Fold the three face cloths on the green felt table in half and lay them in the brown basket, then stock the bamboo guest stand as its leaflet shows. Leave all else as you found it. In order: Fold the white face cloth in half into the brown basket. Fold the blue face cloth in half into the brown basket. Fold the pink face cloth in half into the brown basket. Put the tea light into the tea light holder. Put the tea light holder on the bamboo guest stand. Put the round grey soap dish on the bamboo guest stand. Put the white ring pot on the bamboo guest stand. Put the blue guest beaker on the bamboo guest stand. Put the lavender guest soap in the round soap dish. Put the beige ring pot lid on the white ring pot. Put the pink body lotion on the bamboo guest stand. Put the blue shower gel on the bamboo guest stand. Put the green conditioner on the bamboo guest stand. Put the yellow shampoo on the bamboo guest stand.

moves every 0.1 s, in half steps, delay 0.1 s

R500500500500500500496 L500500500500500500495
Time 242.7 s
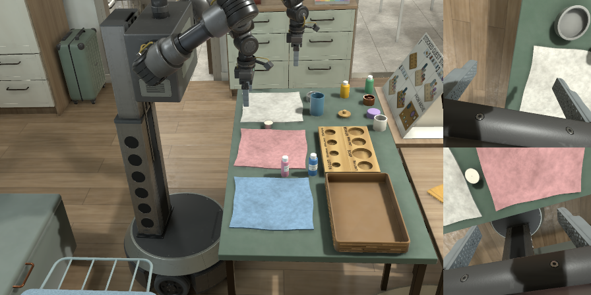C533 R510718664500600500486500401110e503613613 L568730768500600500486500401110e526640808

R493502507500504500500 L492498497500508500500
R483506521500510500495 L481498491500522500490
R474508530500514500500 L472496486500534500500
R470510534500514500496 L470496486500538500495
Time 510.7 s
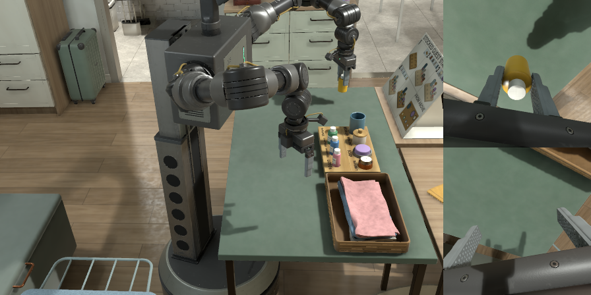C533 R541721557500600500553500415109e505629513 L612740726500600500469500595038e577654773

L479492450500458502500
L479494452498458502500
L481494452498460500500
L481496452500462500500e520480471
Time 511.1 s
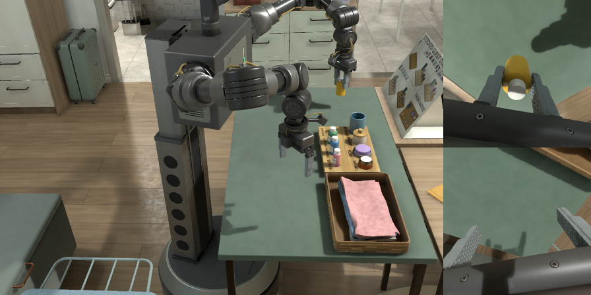C533 R541721557500600500553500415109e505629513 L608739716500600500443500582038e581652768

L481496452500462500500e521472465
L482496456500464500500e520478467
L482498458500466500500e518488471
L482498460500468500500e518492469
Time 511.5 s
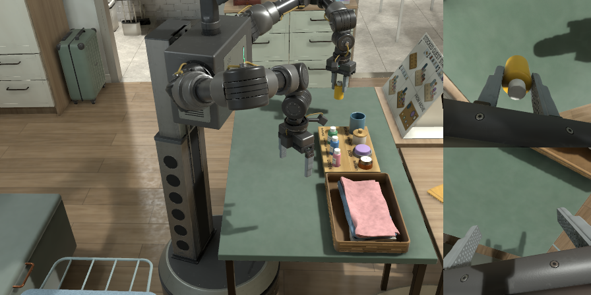C533 R541721557500600500553500415109e505629513 L604738707500600500424500565038e586649761

L482500460498468500500e516494471
L482500460498468500500
L482500460500468500500
L480498458500466502500
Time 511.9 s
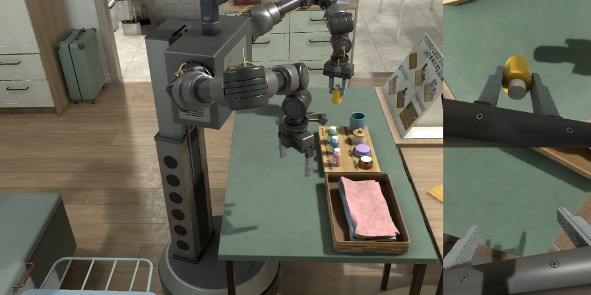C533 R541720557500600500553500415109e505629513 L601738699500600500411500546038e589647755

L480498458500466502500
L480500458500466500500
L480500458500468500500
L480500458500468500500
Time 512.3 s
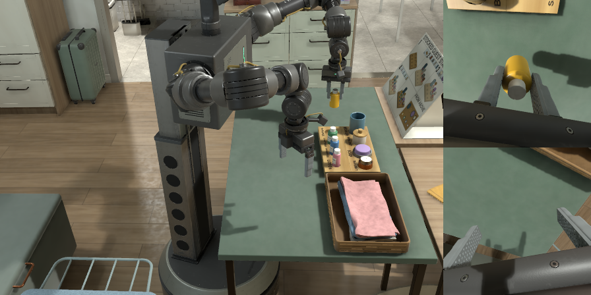C533 R541721557500600500553500415109e505629513 L597738690500600500403500524038e593646747

L480498458500468500500
L482500460500468500500
L483500462498470500500
L483500462498472500500e511494460
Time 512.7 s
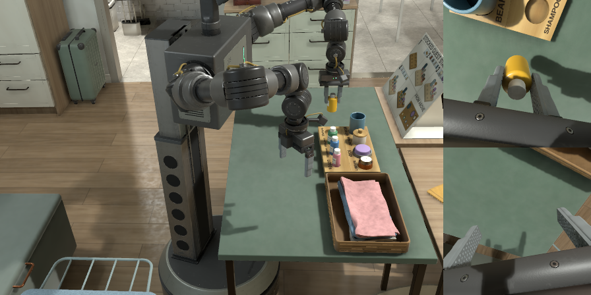C533 R541721557500600500553500415109e505629513 L593738682500600500400500502038e596646739

L485500466500472500500e510492458
L487500467500474500500e509494460
L489500467500474500500
L492500469500476500500
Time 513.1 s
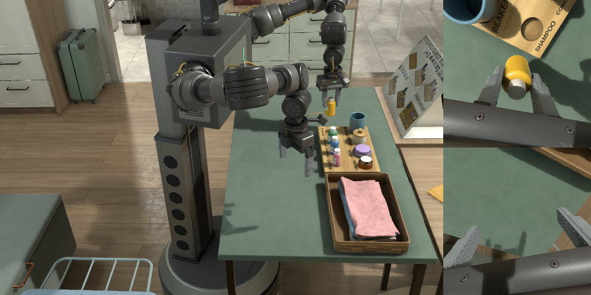C533 R541721557500600500553500415109e505629513 L590739675500600500402500483038e598645731

L494500473500480500500
L496502474500480500500
L496504474498480500500
L498508474498480500500
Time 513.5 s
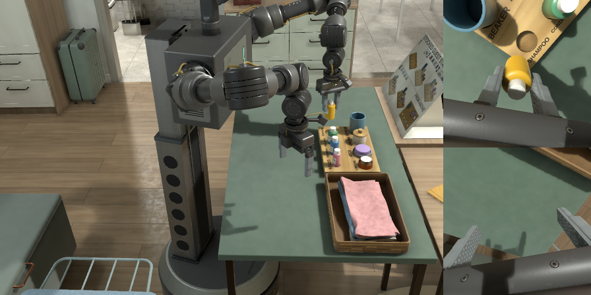C533 R541721557500600500553500415109e505629513 L589739669500600500405500468038e600645724

L498510474500482500500
L501512476500482500500
L499512478500484500500
L499510482500486500500
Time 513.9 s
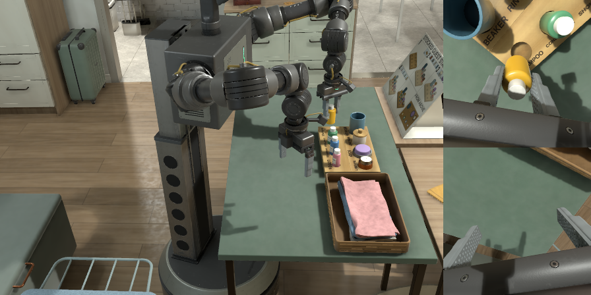C533 R541721557500600500553500415109e505629513 L589741664500600500410500455038e601647719

L500508484500488500500
L500506488500490500500
L501504492500494500500
L499502496
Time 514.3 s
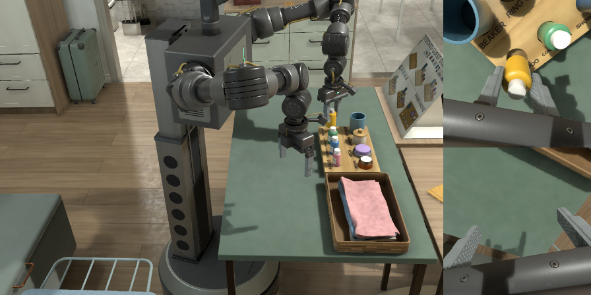C533 R541721557500600500553500415109e505629513 L589743661500600500414500449038e602648715

hold
hold
hold
L500506502
L500514502
